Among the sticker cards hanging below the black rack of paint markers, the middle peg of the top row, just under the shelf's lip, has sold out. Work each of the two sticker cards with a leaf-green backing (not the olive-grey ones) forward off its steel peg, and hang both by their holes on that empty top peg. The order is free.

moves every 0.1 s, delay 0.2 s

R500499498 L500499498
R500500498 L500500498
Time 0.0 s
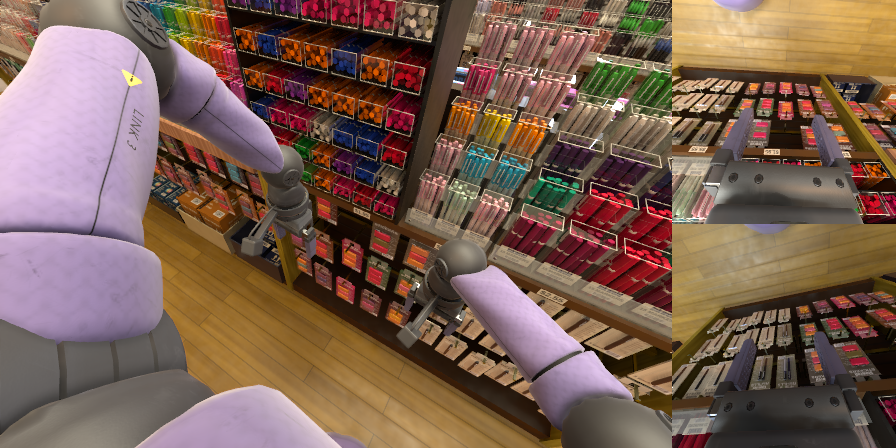C548 R539625304500600500420500559068e552565250 L477608335500600500420500559068e453515310

R500502498e497504501 L500502498e499507501
R500506497e497509501 L500506498e496512501
R500509497e497512501 L500509498e496516501
R500512498e497515501 L500512498e497518501
R500515498e498519502 L500515498e497521501
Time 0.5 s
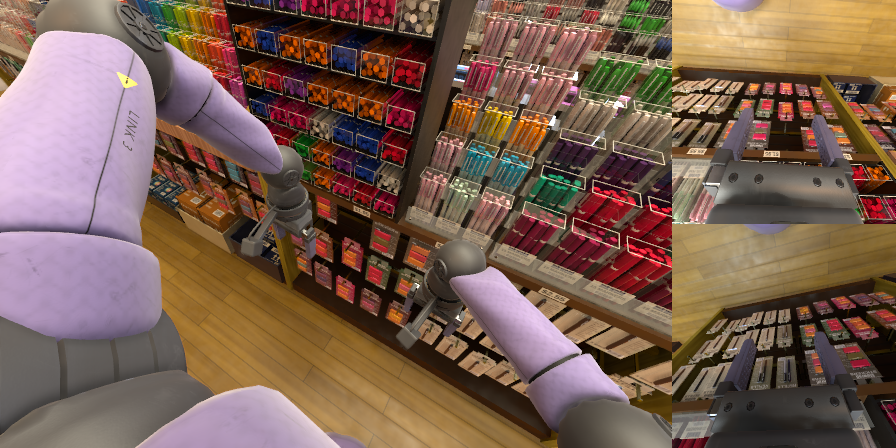C548 R539625304500600500420500560068e551566250 L477608335500600500420500560068e451516310

R500518498e498522502 L500518498e497523502
R500521498e497523502 L500521498e498525502
R500523498e496523502 L500523498e500527503
R500523497e496523502 L500523498e500526503
R500520498e498521502 L500520498e500524502
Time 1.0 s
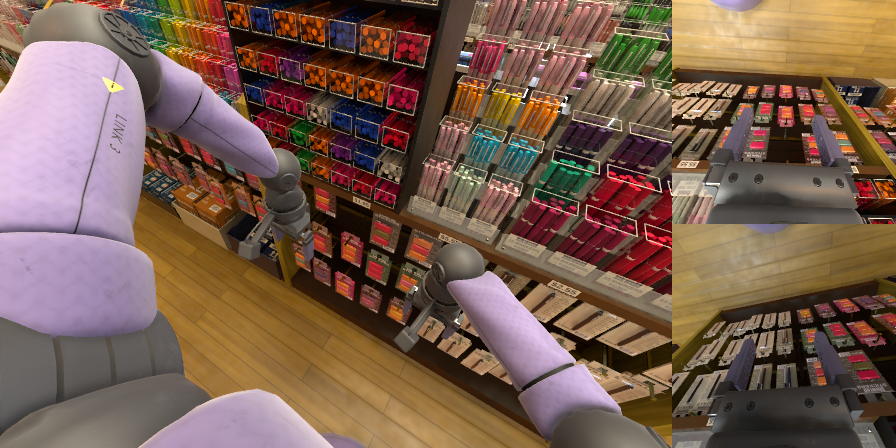C548 R538626302500600500420500559068e550567248 L476610333500600500420500560068e448517310

R500519498e499521503 L500519498e500523502
R500519498e499521502 L500519498e500523502
R500518498e500521502 L500517498e500521502
R500518498e500521503 L500518498e500522502
R500519498e499521503 L500519498e500523502
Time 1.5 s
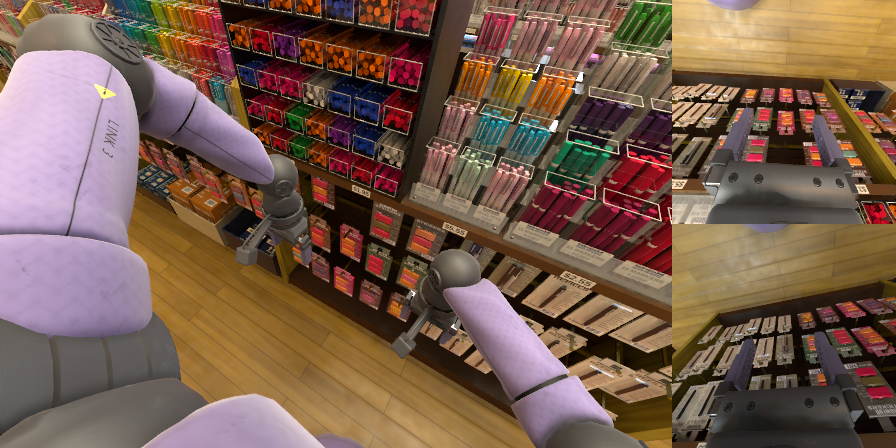C548 R537627301500600500420500559068e549570246 L475610332500600500420501559068e447519309

R500519498e499521502 L499518498e500522502
R500518498e500521502 L500517498e501521502
R500519498e500521503 L500519498e501522503
R500519498e499521503 L500520498e501523503
R500518498e499521502 L500518498e501522503
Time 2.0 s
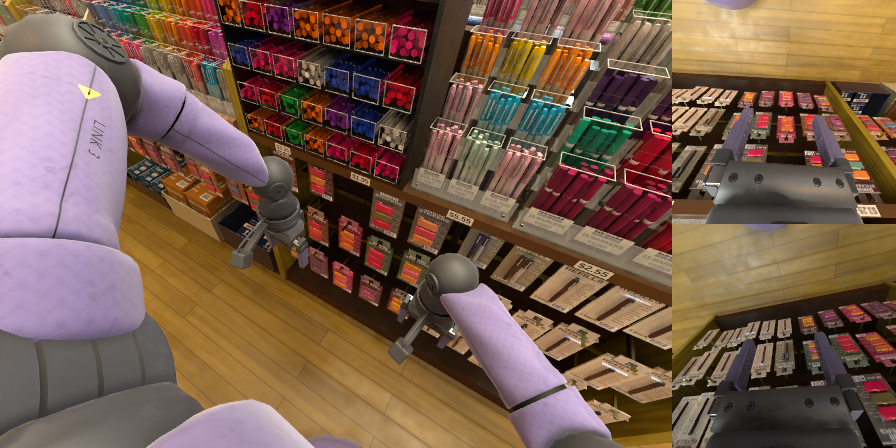C548 R535627299500600500420500560068e548570244 L473610330500600500420500559068e444518308

R500518498e500521502 L500517498e501521502
R500518498e500521503 L500518498e500522503
R500516499e501520503 L500517498e500521502
R500518498e500521503 L500518498e501522503
R500519498500500501500e499521503 L499519498e501522503
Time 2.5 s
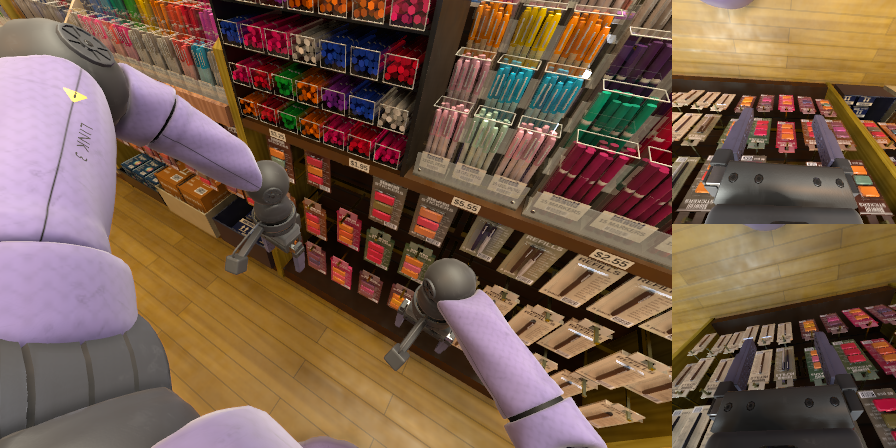C548 R534626297500600500420500560068e548573242 L472610328500600500420500560068e442519307

R500518498e500520503 L499517498500500501500e501520503
R499517499500500500500e500520503 L500516498e501520503
R500517499e500521503 L500517498500500500500e500521502
R500519499e500522503 L500519499e500522503
R500519498e500523502 L500519499e501522503
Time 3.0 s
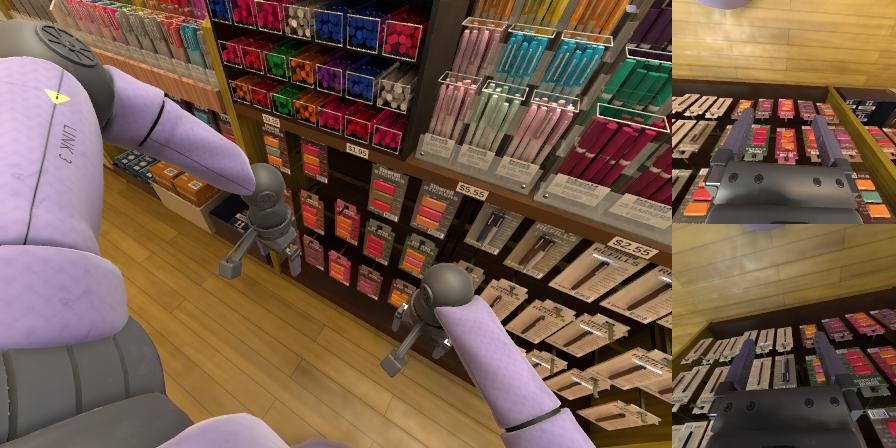C548 R532626295499600499420500560068e546573240 L470609325500600499420500559068e439518305

R500518498e501522502 L500518498e500522503
R500519498e500522503 L500518498e500522503
R500520499e500522503 L500519499e501522503
R500519499e500522503 L499518498e500522503
R500518499e500522502 L499518498e500522502
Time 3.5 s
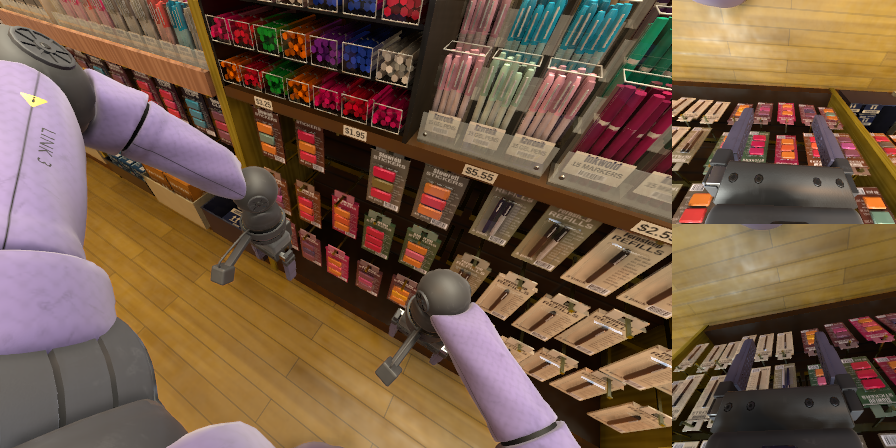C548 R530626292499600499420500560068e545576238 L468609323500600499420500559068e436519304

R500518498e500522502 L500518498e500522503
R500518498e501522502 L500518499e501522503
R500519499e500522503 L500519499e500522503
R500519499e500522503 L500519498e500522503
R500518499e500522502 L500517498e499521502
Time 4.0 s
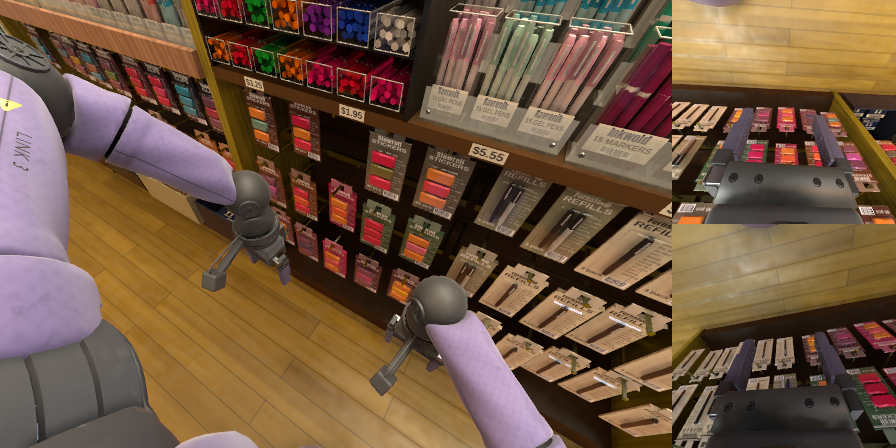C548 R528625289499600500420500560068e544578235 L466609320500600499420500559068e433520301

R501518499e500523502 L499517498e499522502
R500520499e499524502 L499519499e499523502
R500520499e499524502 L500519499e499524502
R500517499e500523502 L500517498e498523501
R500513499e500523502 L500514499e496522500
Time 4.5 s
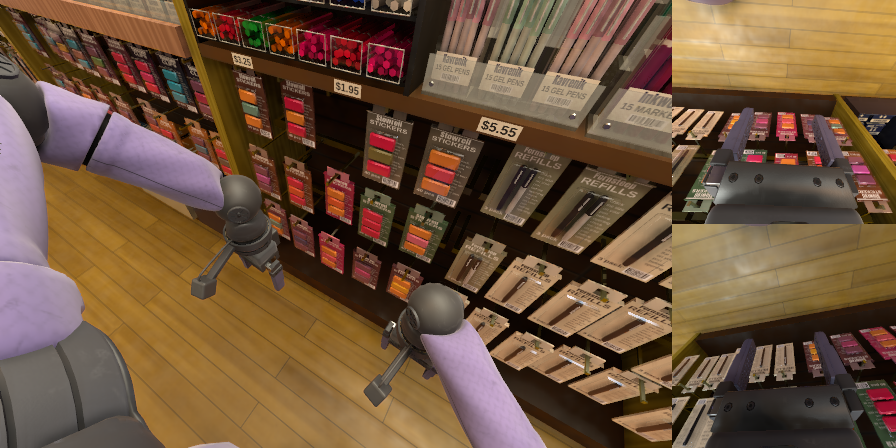C548 R526625286499600499420500560068e541580232 L464608317500600499420500559068e429520298

R500510499e499519502 L500510499e496518499
R500507499e498512502 L499506499e498512500
R500504499501500499500e498506501 L499503498e500506501
Re498502501
hold
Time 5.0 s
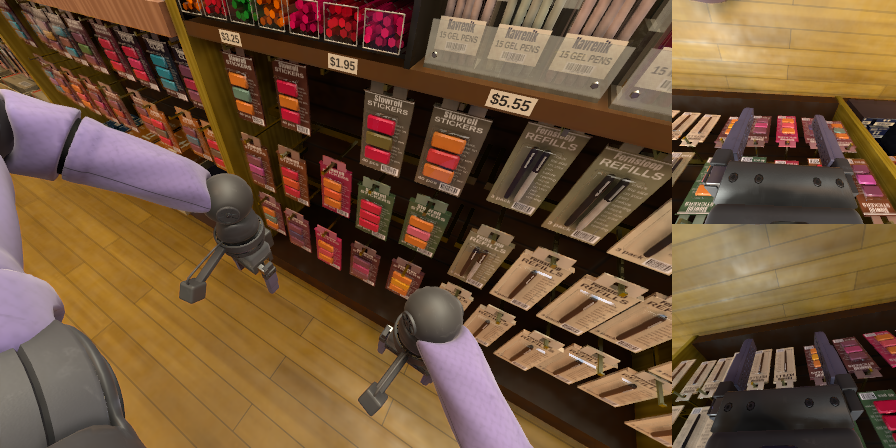C548 R524622284500600500420500560068e539581230 L462605314500600499420500559068e424521295

hold
R502500498 L499497499502500499500
R505500496 L500494500504500498500
R508500493 L501490503507500498500
R511500490 L502487505510500498500
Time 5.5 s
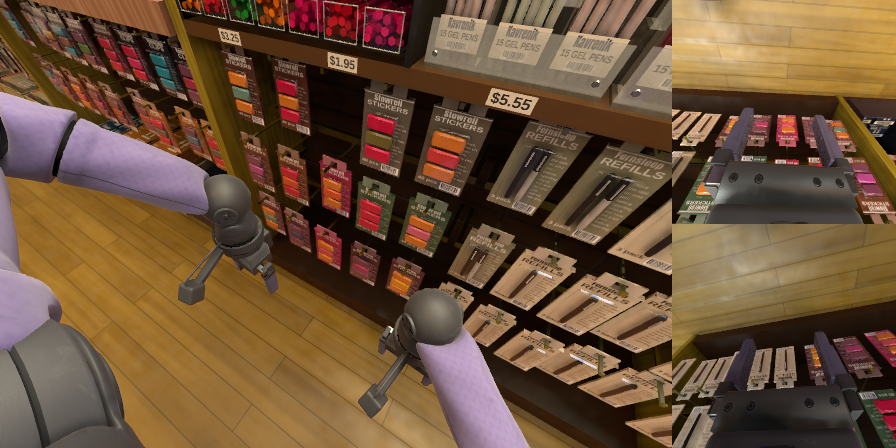C548 R526622283500600500420500560068e540581229 L463604315502600504420499559068e423521294

R515499488 L501485507514500496500
R518500486 L500484510516500495500
R519500485 L498482511516500493500
R519500485 L497481510516500492500
R519499485 L496480508515500491500
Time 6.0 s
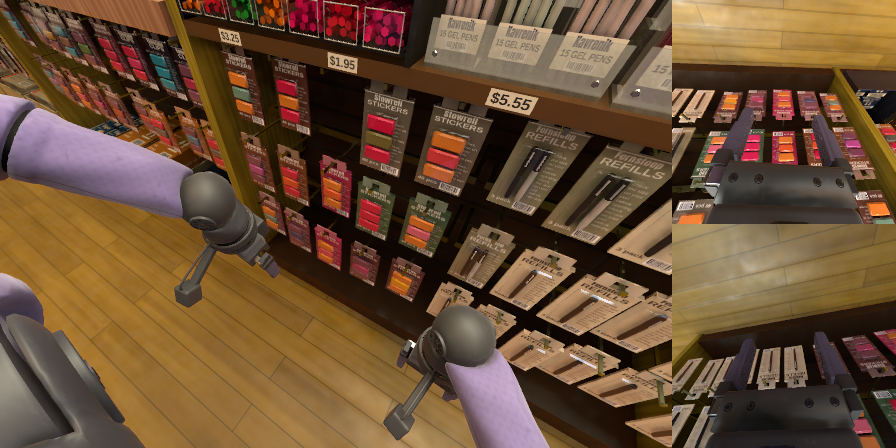C548 R535622276500600501420500560068e546583222 L463595321512594531419491558068e420514289

R518499486 L496480508514500490500
R515500487 L496480507513500489500
R512500489 L497481506512500488500
R509500493 L500484507512500488500
R506500496 L504488508512500488500
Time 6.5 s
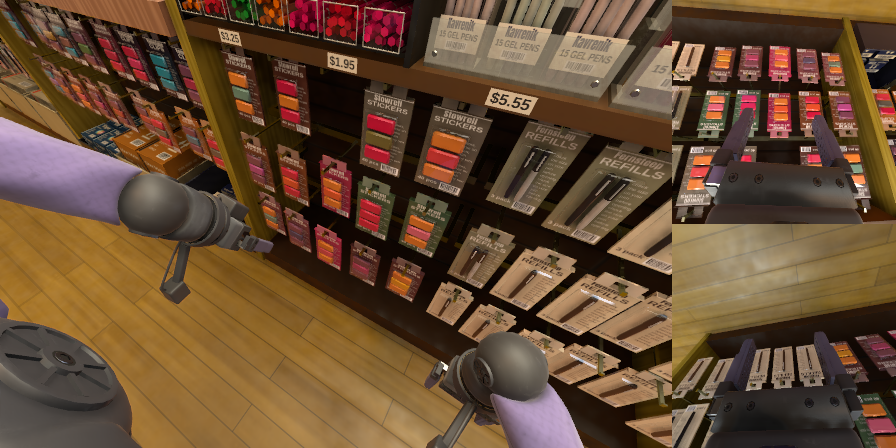C548 R543622270500600501420500560068e551583215 L461585326530579553417494556068e414508279

L510491511512500489500
R501499498 L515494514513500490500
L520497517513500491500
R500500499 L524499520514500491500
L528501522515500491500
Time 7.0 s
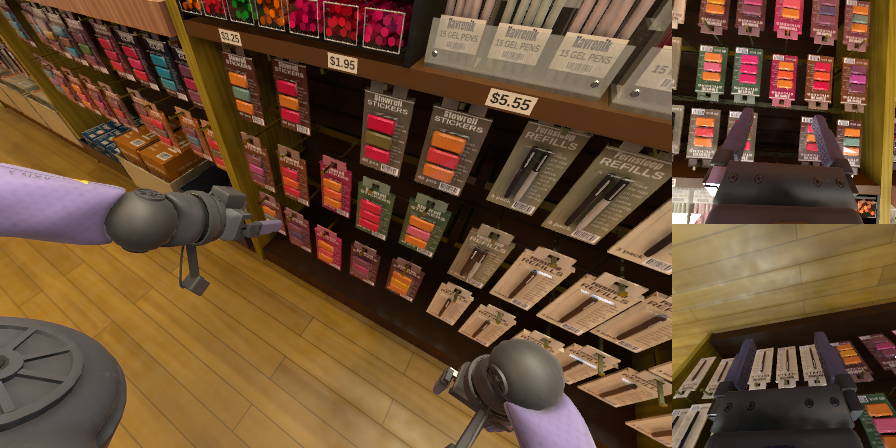C548 R545622269500600500420500560068e552583214 L468582333543560568417498555068e409520277

L532503522514500491500
L535506520514499491500
L537510518513499490500
L539513516512499489500
L539515514512499489500
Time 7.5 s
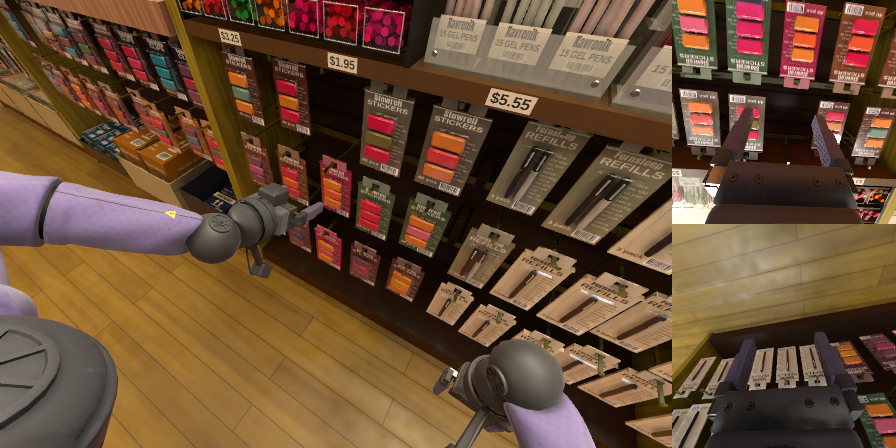C548 R544622269500600500420500560068e552583214 L486585345551531580416499554068e418538291

L538514512511500491500
L535512510509500493500
L529508508507499495500
L524505507506499497500
L517502506505499499500
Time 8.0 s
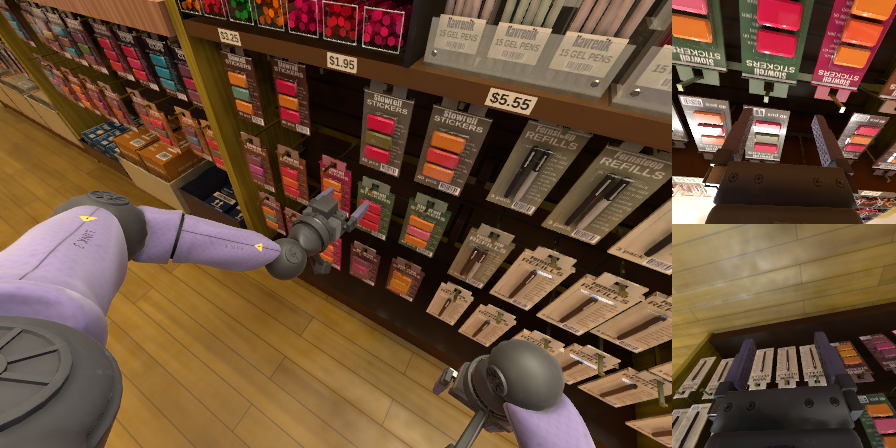C548 R544622269500600500420500560068e552583214 L508592352554506584416502554068e437556298

L511500504504499500500
L506500502
hold
L500499499
L500499499
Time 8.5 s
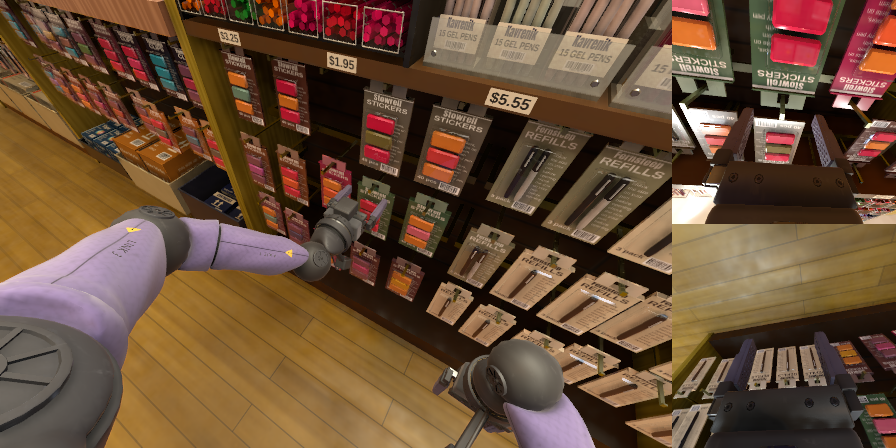C548 R544622269500600500420500560068e552583214 L512592354554501584416500554068e443560298

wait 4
R500499499
R500498498 L500498498
hold
hold
hold
L502498503
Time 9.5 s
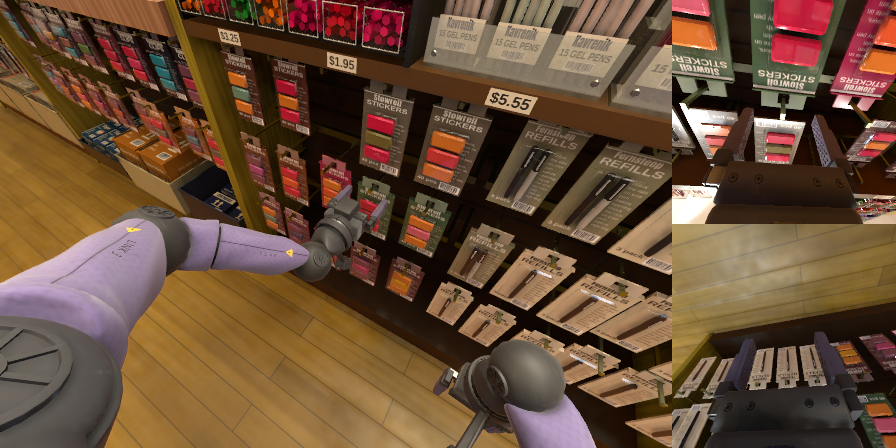C548 R544622269500600500420500560068e552583213 L513592354554502584416500554068e443560298

L505498507e511499504
L508498510
L509497512
L508498511
L507498509
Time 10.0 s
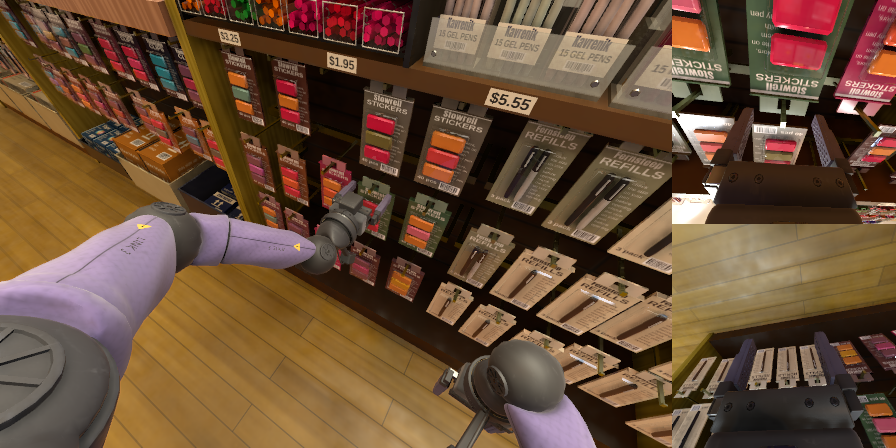C548 R544622269500600500420500560068e552583213 L516592360554501584416500554068e448559299

L506498508
L505498506
L502499503
hold
hold
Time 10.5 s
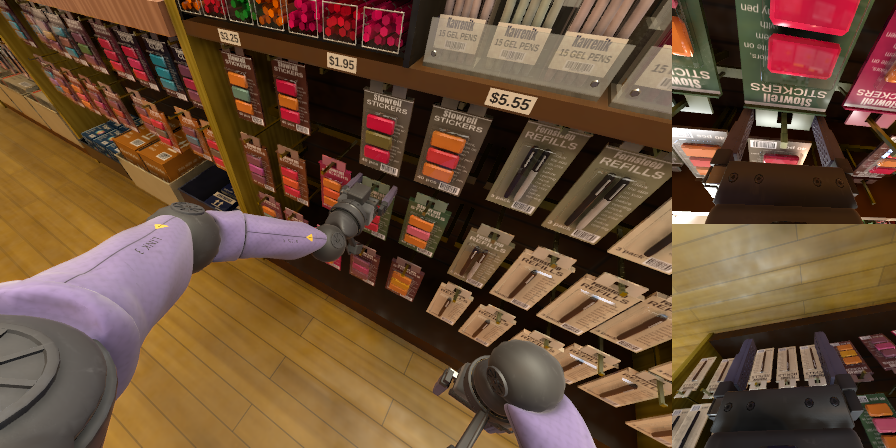C548 R544622269500600500420500560068e552583213 L519592363554501584416500554068e452560300

L500498498500499500497
hold
hold
hold
L500499499501500500497
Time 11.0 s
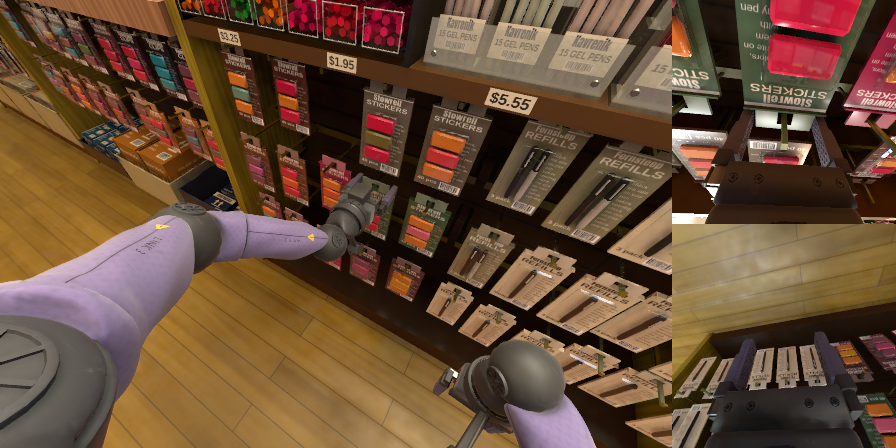C548 R544622269500600500420500560068e552583213 L519592363553502585415501553065e452560300

hold
L499498499500500500497
hold
hold
hold
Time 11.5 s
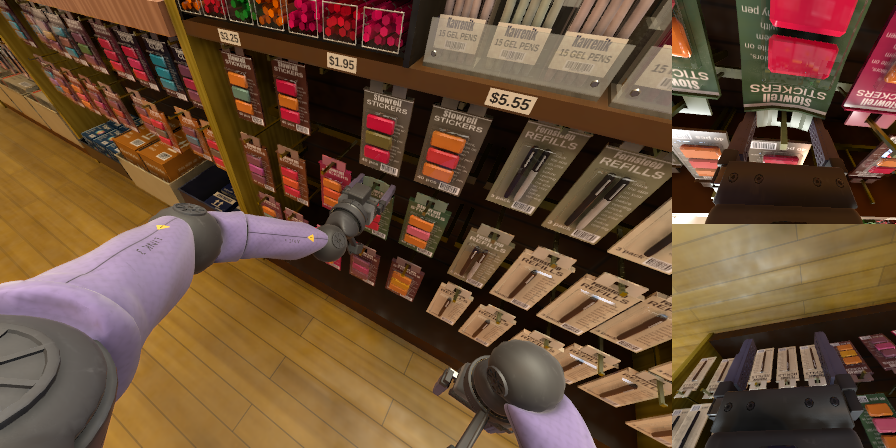C548 R544622269500600500420500560068e552583213 L519592363553501585415500553059e452560300

L498496495
L496494492
L495494489
L493495487
L489496482
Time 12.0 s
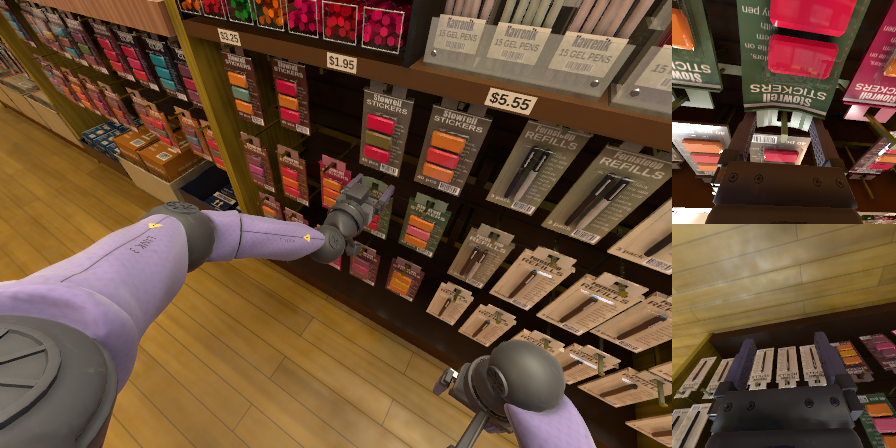C548 R544622269500600500420500560068e552583213 L517590360553501585415500553059e449559300

L486497478
L485496477
L484491481e484491498
L483481491
L482471502
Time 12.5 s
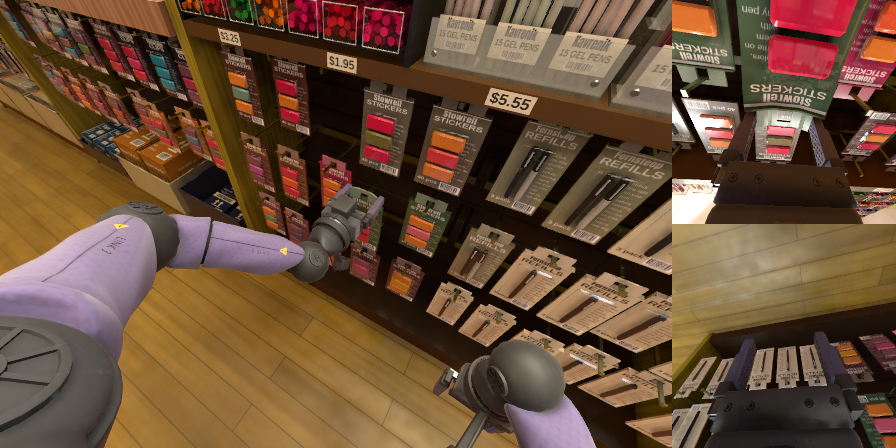C548 R544622269500600500420500560068e552583213 L509588350553502585415500553059e439557298

L480462508
L479456511
L478454513
L478454513
L478453513
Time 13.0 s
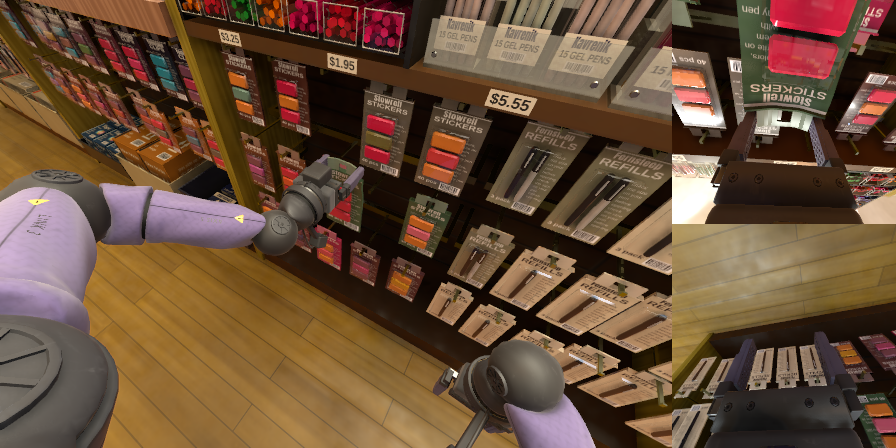C548 R544622269500600500420500560068e552583213 L497566356553502585415500553059e426543296

L478454513
L480458512
L484464511
L492474513
L500484514
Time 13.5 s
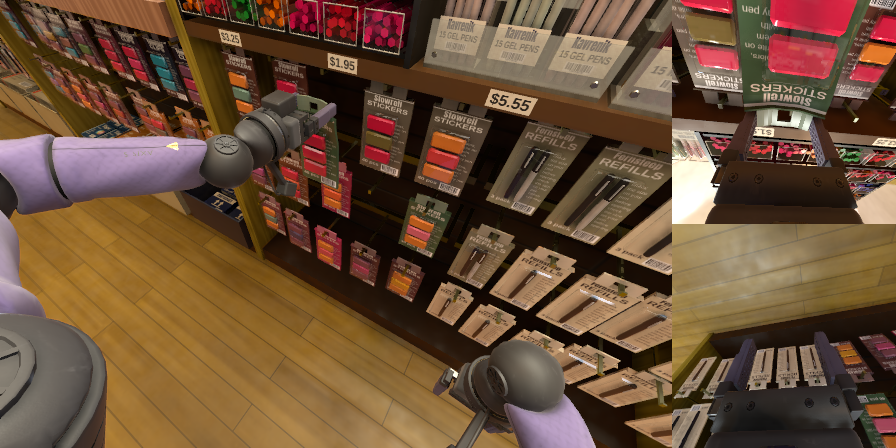C548 R544622269500600500420500560068e552583213 L487545363553502585415500553059e417532290

L503492510
L502497504
hold
hold
hold
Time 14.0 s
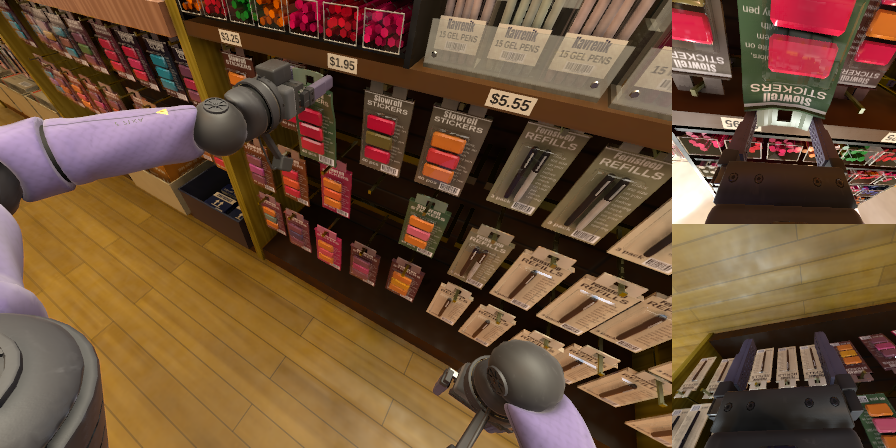C548 R544622269500600500420500560068e552583213 L487541367553501585415500553059e419533292

L503499502
L506499506
L507498509
L507496510
L507497510
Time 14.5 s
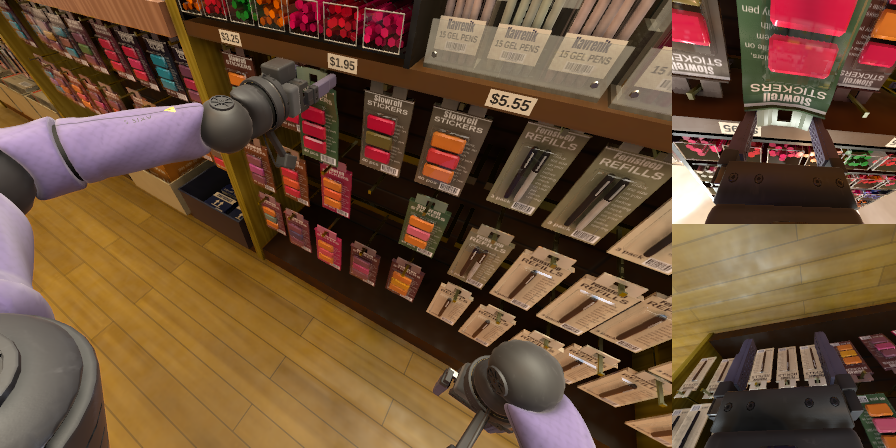C548 R544622269500600500420500560068e552583213 L490541370553501585415500553059e421534294

L508498509
L508499511
L508501512
L509502513e517503511
L510502513
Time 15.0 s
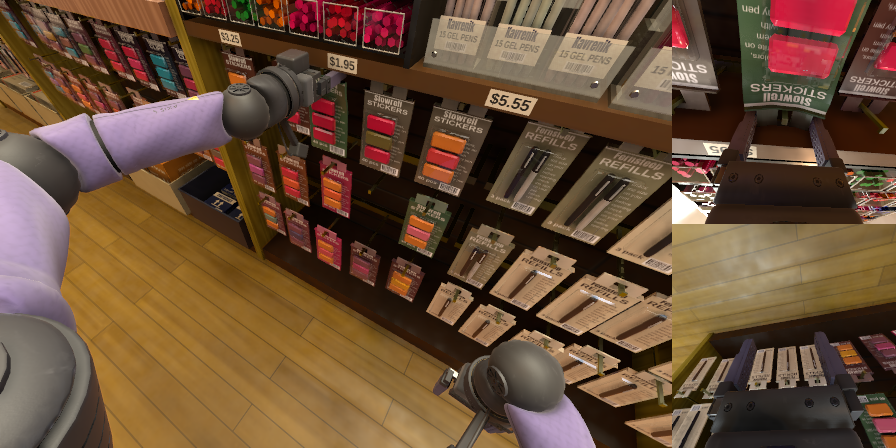C548 R544622269500600500420500560068e552583213 L494541377553501585415500553059e427537298

L507501508
L502500503
L500499500
hold
hold
